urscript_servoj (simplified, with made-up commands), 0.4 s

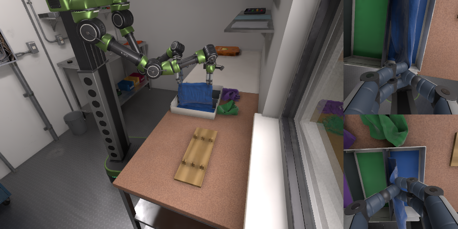R joints -11 46 61 37 -91 117, 720 -32 233, 0 0 -100, -17 -99 0, 0, tips 0 -10 142, 12 -1 144, -12 -2 144. L joints -16 14 112 43 -107 115, 510 17 221, 12 -6 -99, -15 -99 4, 0, tips 0 9 142, 12 2 145, -12 7 141. Torso joints 680. Base. Camera 665 -1181 768, -16 81 -57, 99 15 -6
right: servoj([-0.1868, 0.8104, 1.0679, 0.6505, -1.5858, 2.0374])
right: rq_move(255)
right: set_thumb([0.000, -0.010, 0.142])
right: set_index([0.012, -0.001, 0.144])
right: set_middle([-0.012, -0.002, 0.144])
left: servoj([-0.2848, 0.2511, 1.9554, 0.7511, -1.8595, 2.0088])
left: rq_move(255)
left: set_thumb([0.000, 0.009, 0.142])
left: set_index([0.012, 0.002, 0.145])
left: set_middle([-0.012, 0.007, 0.141])
set_torso([0.680])
set_base([0.000, 0.000, 0.0000])

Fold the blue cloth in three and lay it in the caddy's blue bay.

right: servoj([-0.1424, 0.7487, 1.0781, 0.6621, -1.5710, 1.9720])
right: set_thumb([0.000, 0.014, 0.128])
right: set_index([0.012, -0.021, 0.132])
right: set_middle([-0.012, -0.021, 0.132])
left: servoj([-0.3634, 0.2838, 1.8086, 0.7056, -1.8234, 2.0545])
left: set_thumb([0.000, -0.014, 0.128])
left: set_index([0.012, 0.024, 0.131])
left: set_middle([-0.012, 0.021, 0.133])
set_base([0.000, 0.000, -0.0003])
